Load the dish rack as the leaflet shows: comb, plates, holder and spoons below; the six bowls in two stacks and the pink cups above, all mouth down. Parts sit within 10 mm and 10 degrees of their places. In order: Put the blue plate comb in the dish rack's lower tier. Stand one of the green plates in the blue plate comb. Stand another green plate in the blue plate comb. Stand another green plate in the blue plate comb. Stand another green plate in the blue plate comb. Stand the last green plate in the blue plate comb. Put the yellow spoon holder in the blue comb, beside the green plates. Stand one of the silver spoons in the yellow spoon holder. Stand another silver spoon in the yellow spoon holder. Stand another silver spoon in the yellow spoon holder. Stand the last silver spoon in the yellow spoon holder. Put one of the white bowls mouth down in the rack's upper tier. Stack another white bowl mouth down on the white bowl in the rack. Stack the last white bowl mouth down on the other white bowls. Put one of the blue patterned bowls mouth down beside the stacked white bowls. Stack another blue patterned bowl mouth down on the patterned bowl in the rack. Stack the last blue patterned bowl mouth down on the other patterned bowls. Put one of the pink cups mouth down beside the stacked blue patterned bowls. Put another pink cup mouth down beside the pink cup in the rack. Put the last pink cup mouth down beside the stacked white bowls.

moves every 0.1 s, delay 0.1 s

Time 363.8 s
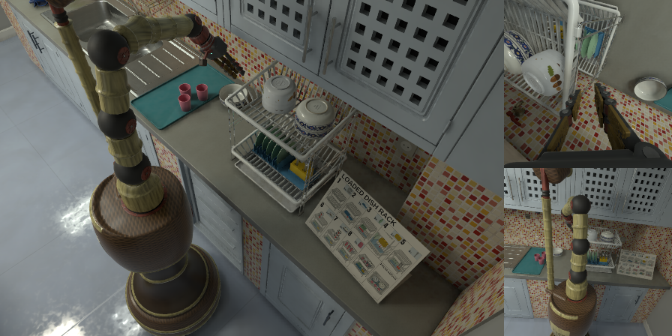C552 R482746569558581510426547548028e399654472

R495552522503507510500
R498552521503507510500
R500552520502507511500
R501551522502508512500
R501550525502508512500
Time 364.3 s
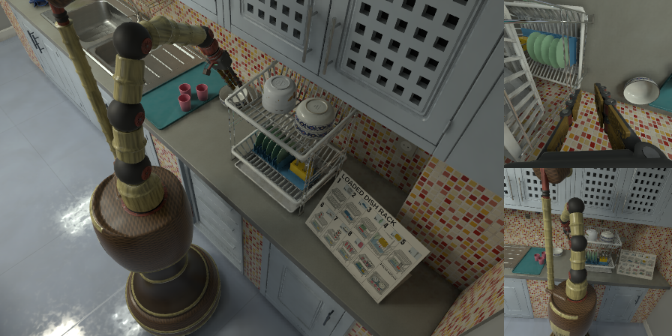C552 R481774582543590506426531560028e410661493

R501548528502508512500
R502546530502509513500
R502543533503510513500
R503541536503510513500
R502539538503510512500
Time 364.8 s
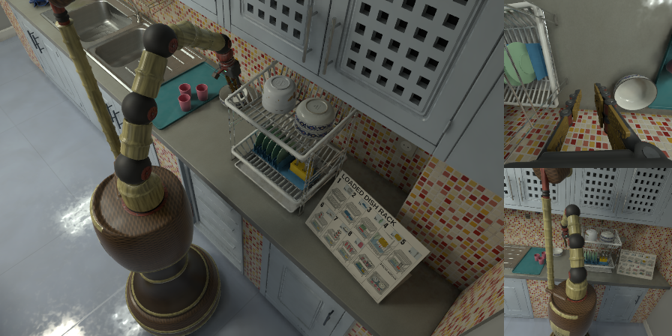C552 R482799599522598503433513573028e424676515

R502538539504511512500
R502537540504511512500
R503534540504510511500
R503528534503509509500
R501520525503507507500
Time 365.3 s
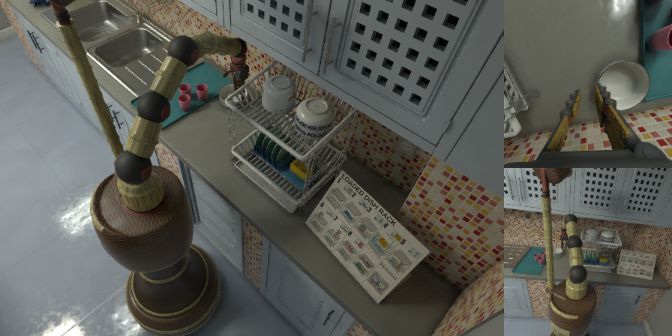C552 R484819621501600505447496585028e437698535

R500509512
R499500503502501501500
hold
hold
R499506500
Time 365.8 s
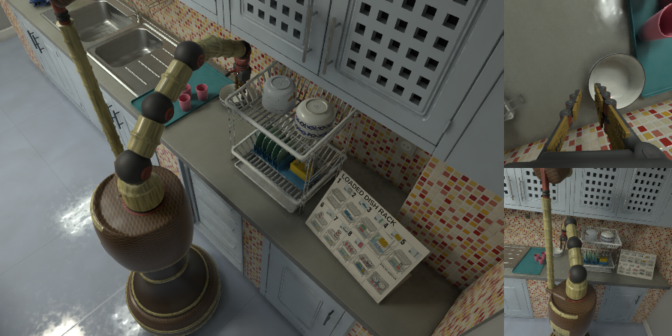C552 R484823626496600507451492587028e440707539

R498513501
R496520501
R496521501
R496522499
R498518500
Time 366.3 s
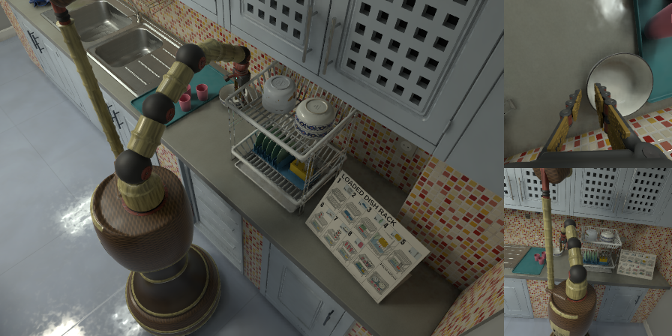C552 R483833627496600507451492587028e441711542

R499510499
hold
hold
R499497498500500500472
hold
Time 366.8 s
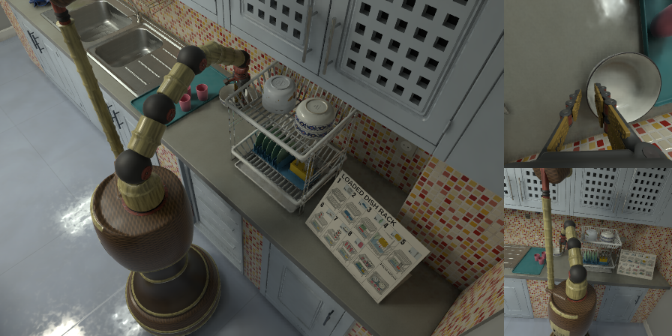C552 R483837627496600507451492587028e441714543

hold
hold
hold
hold
hold
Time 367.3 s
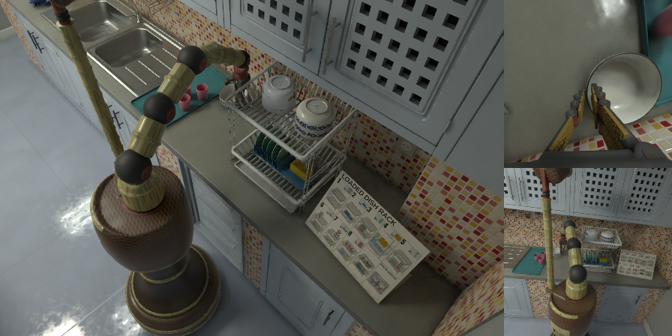C552 R483837627496600507451492587009e441714543

hold
hold
hold
R500496499
R500492499
R499486499
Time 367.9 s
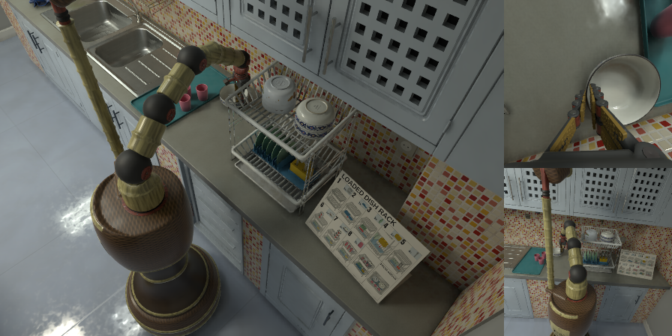C552 R483837627496600507451492587007e441714543

R499478499
R499473499
R499474499
R499481498
R499490498
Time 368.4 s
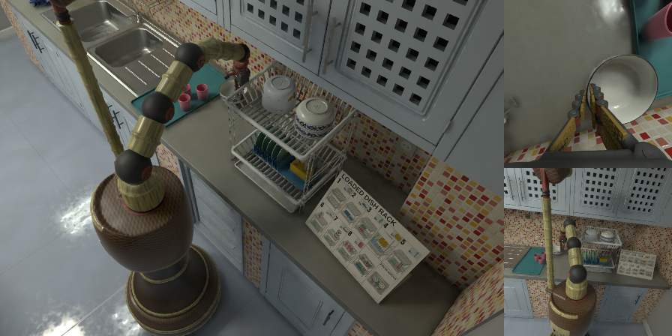C552 R483827628496600506451493587007e440709541

R500495499
hold
hold
hold
hold
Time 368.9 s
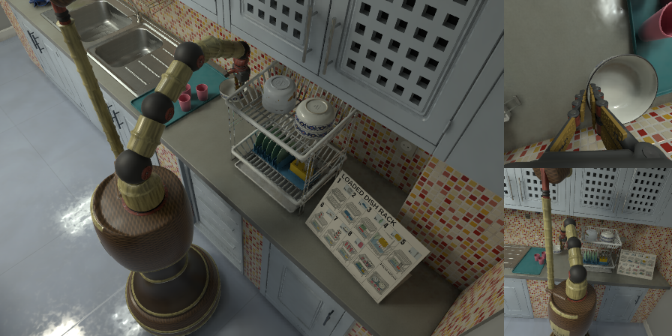C552 R483825628496600506451493587007e440709541

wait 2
R498496499
R498496498502500500500
hold
R500497498
R500492495500499499500
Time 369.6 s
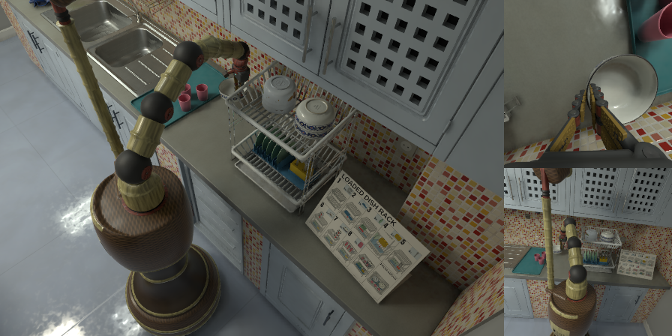C552 R482825627497600507451492587007e439707540

R499484487498498495500
R497471477497497490500
R495460468496495486500
R495453465495494484500
R495452465494494483500
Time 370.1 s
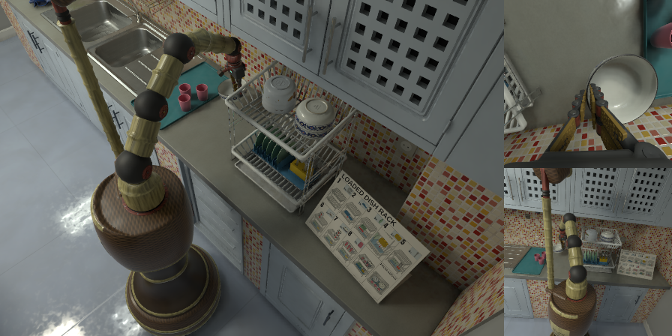C552 R482813617513599502446505584007e433696534

R495452467494494483500
R495451469494495483500
R495450470493495483500
R495449470493495483500
R494448471493495484500
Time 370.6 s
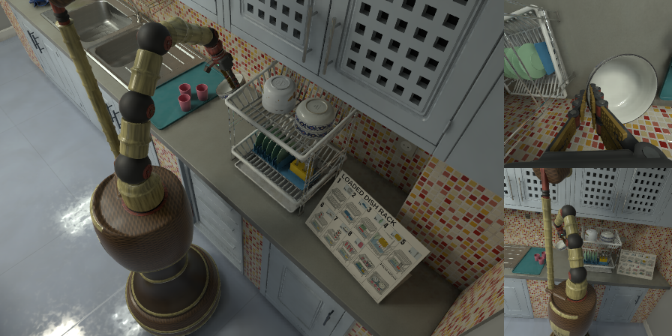C552 R480789601543590494444532576007e418677520

R493447472493495484500
R493447473493495484500
R493447474493496483500
R494447474493496483500
R494447474493496484500
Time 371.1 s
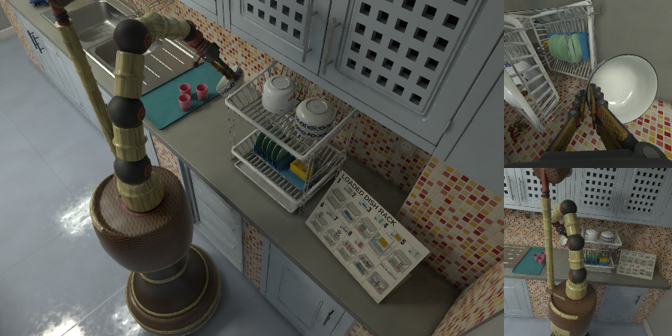C552 R477763587569572489451557566007e406666505

R494447473493495484500
R493447473493495484500
R494447472493496483500
R494448471492496483500
R495449470492496483500
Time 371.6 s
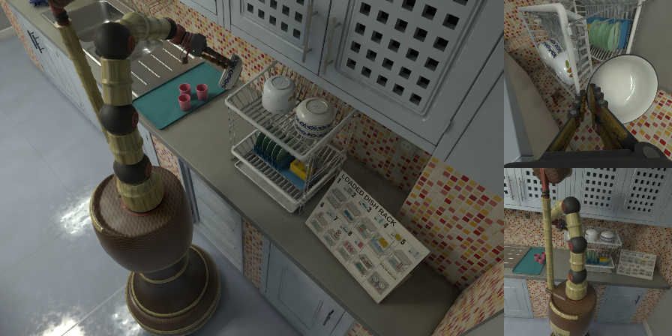C552 R474737573587547489465577554007e398659489

R497450468492496483500
R499453465492496483500
R501456463492496483500
R505461460492497483500
R509468457492497484500
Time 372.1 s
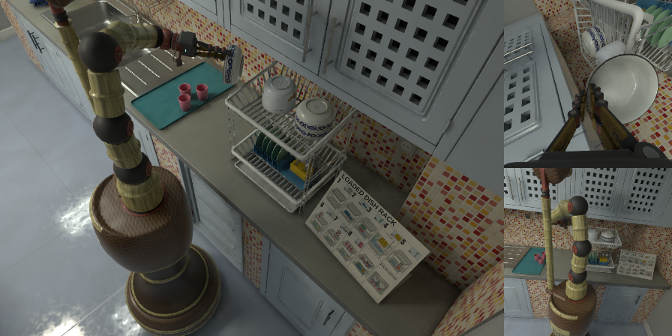C552 R474713555598517492488591539007e394655470

R516477455492497484500
R523485455492498484500
R529494456492499484500
R534501460491499484500e500500502
R539505464491499485500e505501514
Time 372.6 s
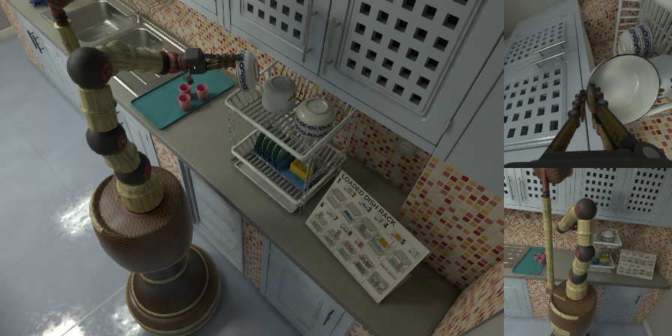C552 R486705532599487496514596525007e391655454

R543507467491500485500e513503524
R545509469491500485500e523506531
R546509471491500485500e535508535
R542508475492500487500e540509532
R534506480493500489500e539510525
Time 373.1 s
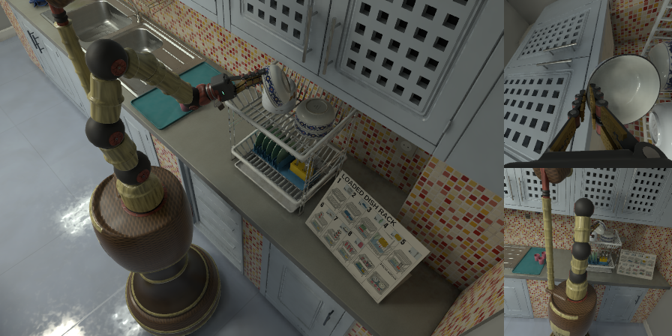C552 R507709518592461503538592511007e399656465

R521502486496500493500e529508516
R508499492
R500497497500501499500
hold
hold
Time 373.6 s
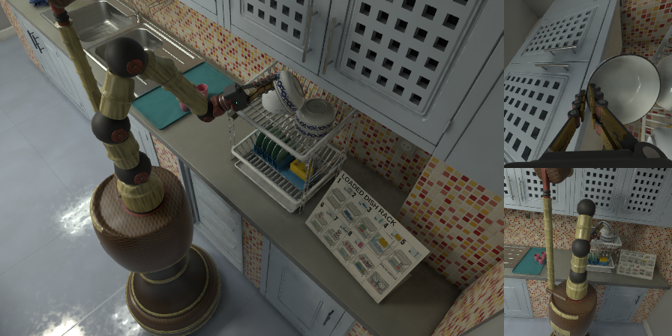C552 R517711513588452506548588504007e410659471

hold
R501499497500500498500
R501499497
R501498498
hold
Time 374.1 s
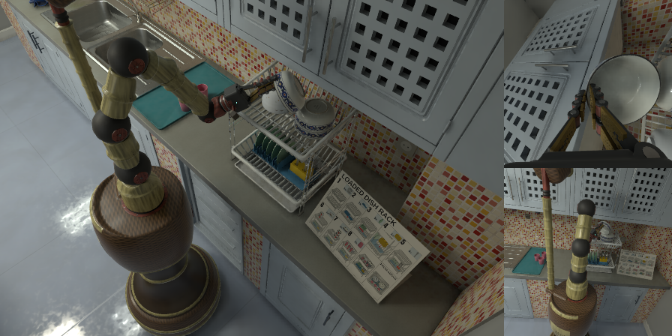C552 R517711513587451506548587504007e411659472

hold
hold
R501498498
R509498499500500498500
R517497500500500497500
R521497500500500497500
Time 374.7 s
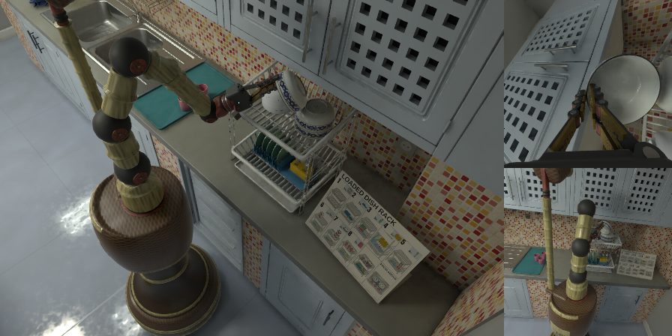C552 R519711513587451506549587504007e412659472

R521497499500500497500
R517497499
R514497499500500498500
R512497499
R512498499
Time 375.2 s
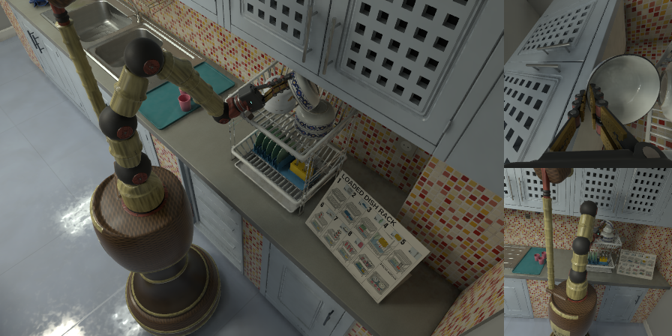C552 R530711514585447506553585504007e420662476

R507502499
R502506499500500501500
R498508498500500506500
R497508498499500513500
R498512498499500517500
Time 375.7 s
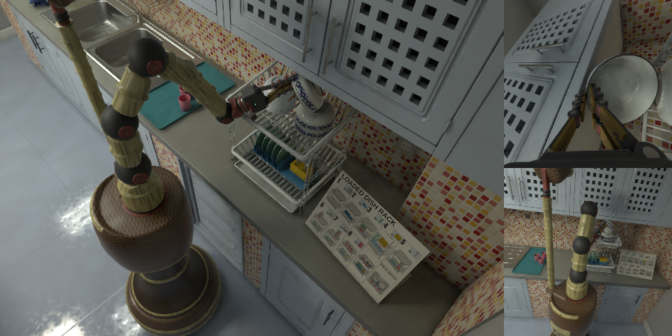C552 R533713514587451506549587504008e422663476

R499515498499500519500
R501516498498500519500
R501514498498500518500
R499509498499500512500
hold
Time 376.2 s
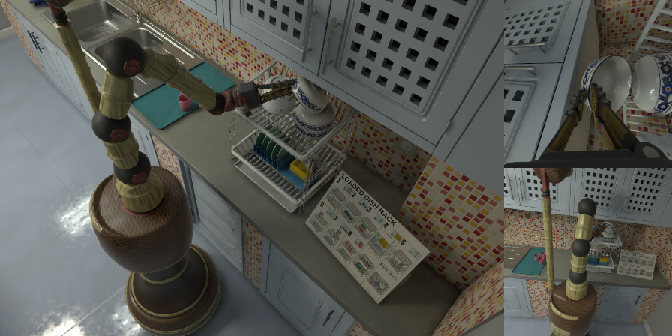C552 R532718514597476507524597502015e410658469

R499503498499500504500
hold
R500502498500500503500
R500502497500500505510
R500501497499500510500
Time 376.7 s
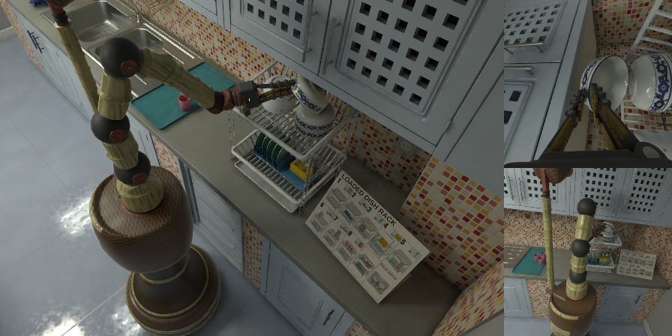C552 R532718514597478507522598502015e408657468

R499499497499500516505
R498496497499500518500
R496490497499500517540
R494496498499500517540
R493503499499500516540
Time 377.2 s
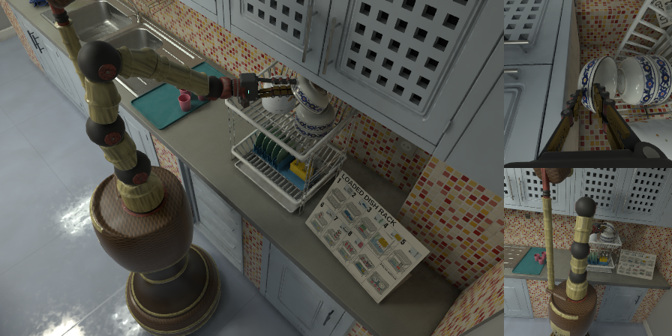C552 R532717514600504507496600500025e396654459

R493508499499500515540
R494511498499500515540
R497511498499500513540
R499510498500500509540
R500509498500500504540
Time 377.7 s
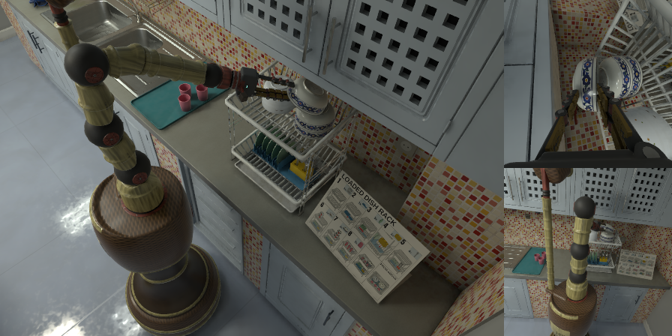C552 R529723514595529507471596498044e390653455

R501508498500500499540
R501508498500500496540
R502509498501500496540
R505511499500500499540
R508512499500500502500
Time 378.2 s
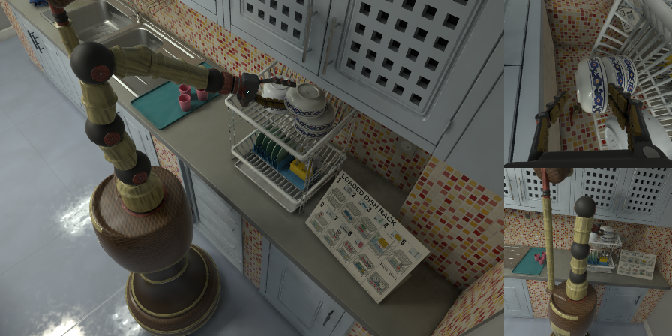C552 R530728514596527508473596498089e393653457

R511514499500500504500
R513515499500500505500
R514515499500500506500
R515514499499500507500
R517510499499500509500
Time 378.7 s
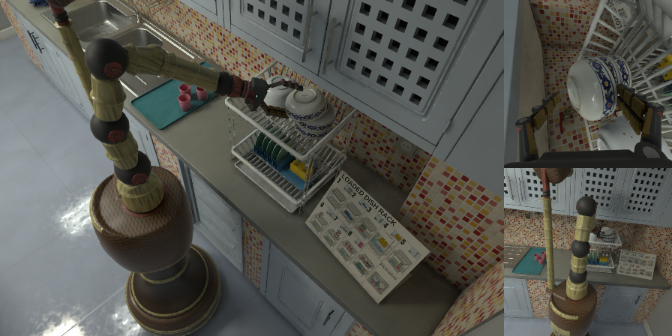C552 R538737515593536507465593498116e400654462

R520505499499500510500
R520501499500501510500
R519500499500501510500
R514497499499500511500
R510495498499500511500
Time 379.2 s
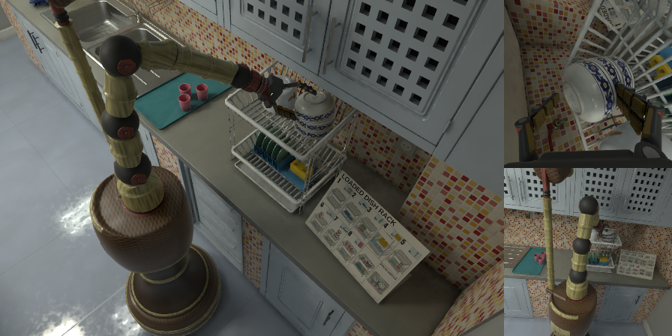C552 R548740515585553506447585496116e408654466

R508493499500500510500
R506495499500500506500
hold
hold
hold
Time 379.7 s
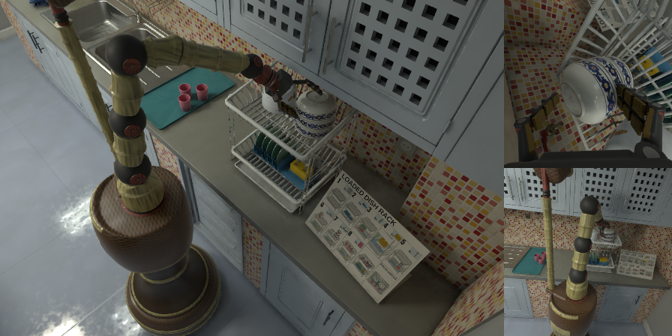C552 R550739516577564506437577496117e412654467

R494495498
R487493497
R482492497
R480491496
R479486494
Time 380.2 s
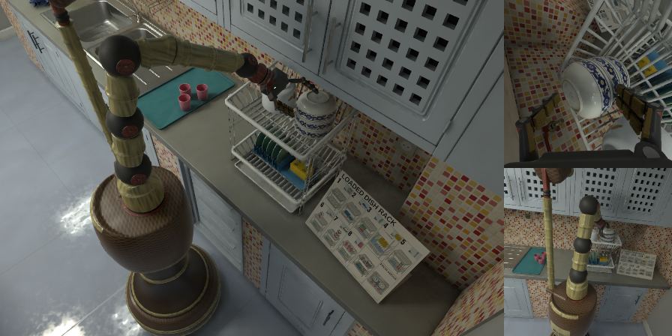C552 R545737515578563506438578496115e408653465

R478481492
R480481492500500501500
R484485494
R491492496
hold
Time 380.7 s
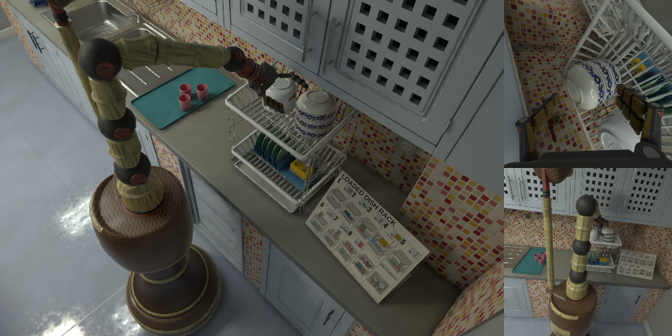C552 R536729512578563506437578495115e397652459

R500499499
hold
hold
hold
R498498498
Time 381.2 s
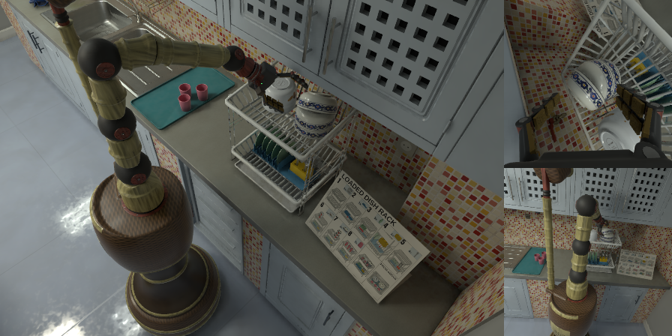C552 R536729513577563506437578495115e397652459

R497498498
R497498498
hold
R499498498
hold
R499498498500500500471
R500499497505499503500
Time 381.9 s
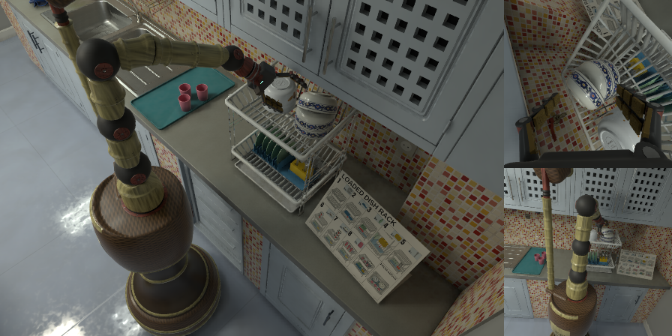C552 R535729513577563506437578495115e396652459

R502498495511499507500
R504497494515499509500
R504497495516499509500
R505497497516499508500
R504497498516498509500
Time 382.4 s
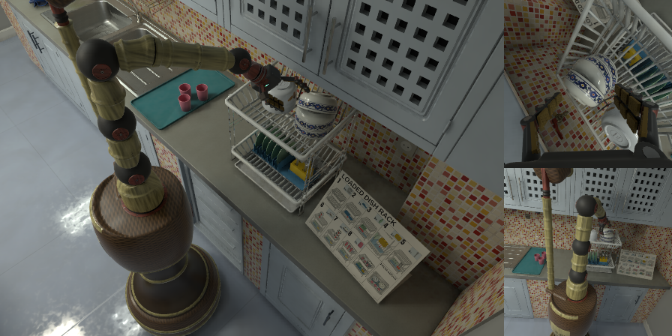C552 R537728511569569519428569508105e396652458

R504496499516498509500
R505496499516498508500
R505497499516499508500
R505497500516499509500
R505497500516498509500
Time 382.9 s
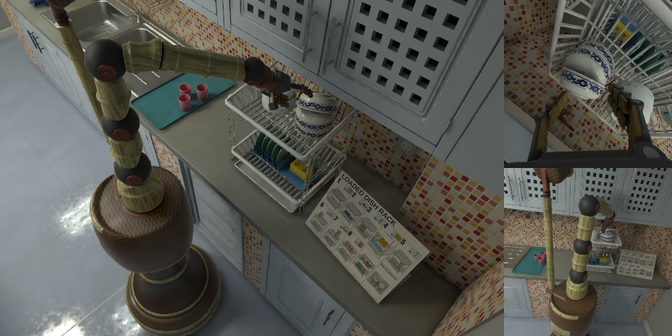C552 R540728511557571541418552524086e402652459

R507497499516498508500
R507496498516499508500
R508496497516499509500
R508496497516498509500
R510496497516498508500
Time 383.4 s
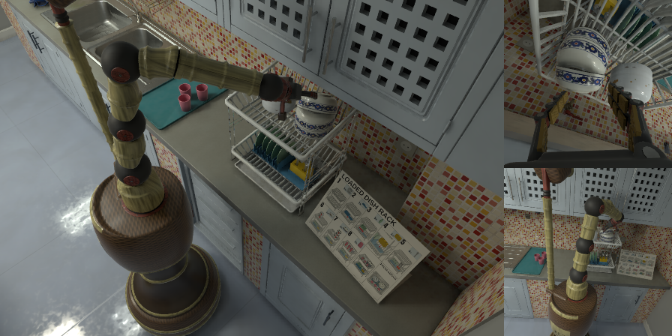C552 R544726511545564562411530534086e413654458

R511495496516499508500
R512494496516499508500
R513493496516498508500
R515493497516498508500
R518493498516499509500
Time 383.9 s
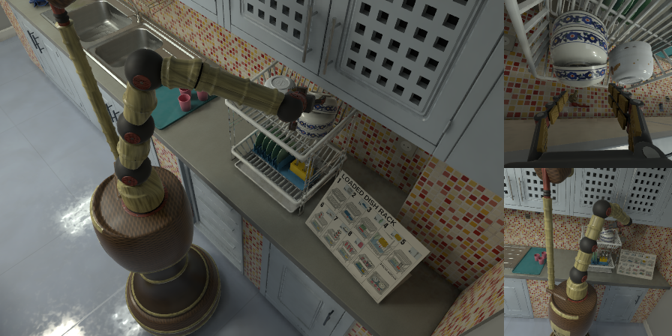C552 R550724509533550580407505536086e428658455

R520493499516499508500
R514494500512499505500
R505497500506500502500
hold
hold
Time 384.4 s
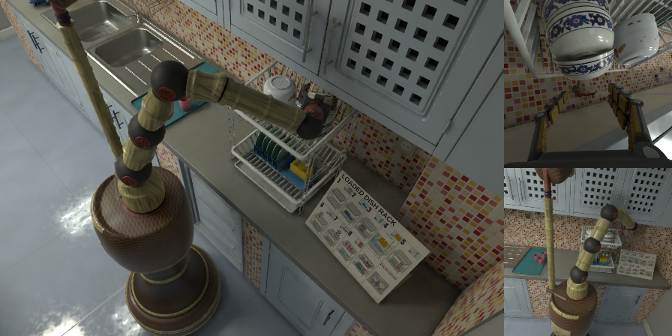C552 R559722509526534590407486533086e441663453

R497498501
hold
hold
R500500502
R499500503
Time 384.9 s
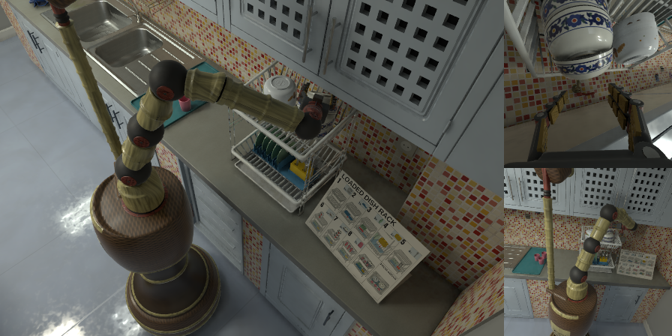C552 R559722509527534590407486533086e441663453

hold
hold
hold
R502503510
R505507520
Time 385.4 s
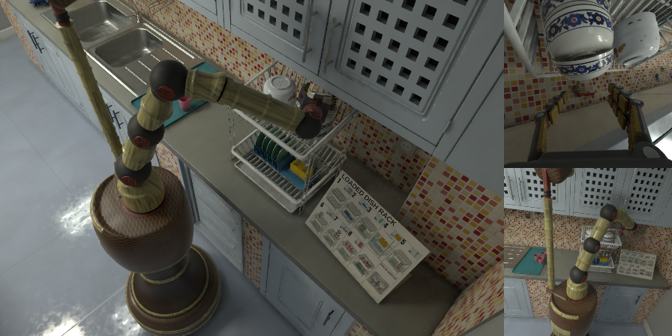C552 R559722510527534590407486533086e441663453

R506510526
R505510523500501500500
R501509512
R498509501
R497507496
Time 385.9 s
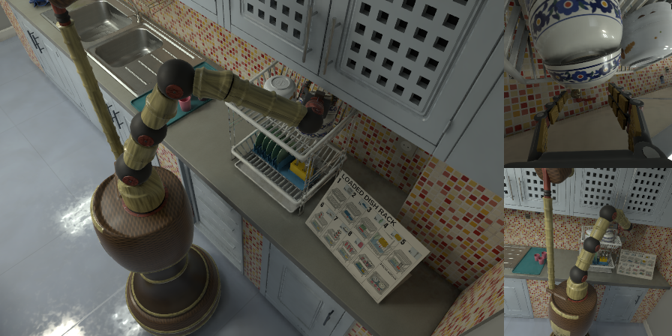C552 R562727520527534590407486534086e445665456

R497506496
R498504495500501500500
R497504494
R496504492499502499500
R495503490498503499500
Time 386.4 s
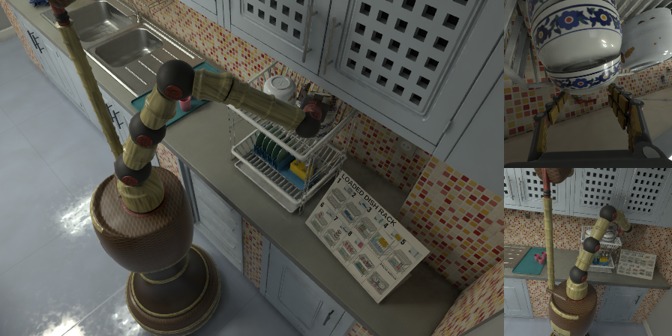C552 R561730518529533590407486535087e445665456

R494503489498504500500
R494503489499503500500
R494503490499503500500
R494503490498503501500
R494504490498504501500
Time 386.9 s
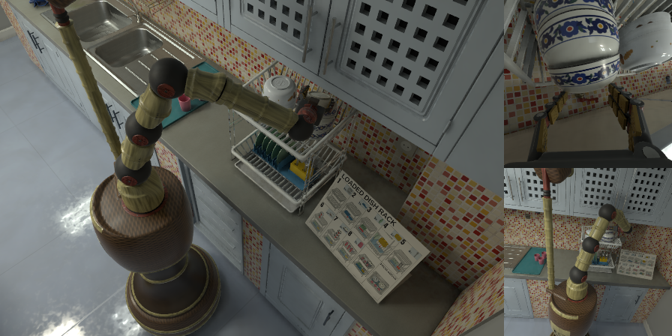C552 R559730514534533588409487539087e441663455

R493505489499504501500
R493505490499503501500
R493506491499503501500
R492506491499503502500
R492506491499503502500
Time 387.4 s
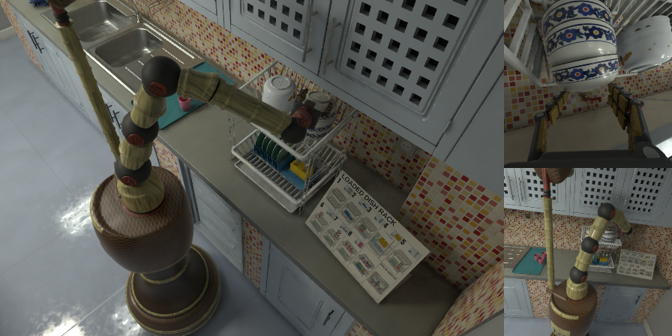C552 R557730510540533586412488545087e436661454

R493507490499504502500
R495508490
hold
R498508494498501502500
hold
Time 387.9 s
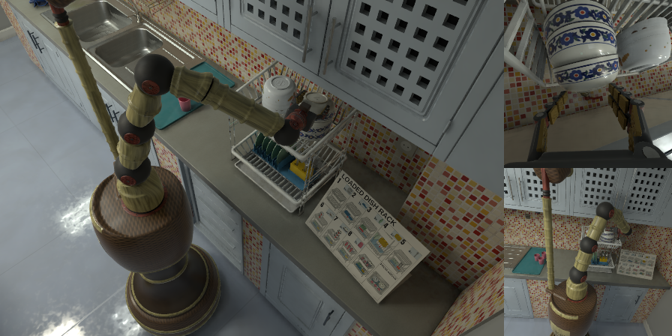C552 R555730507543532584414487549087e433660454

hold
R499503496
R500499498
R501495499
R501491500499501501500
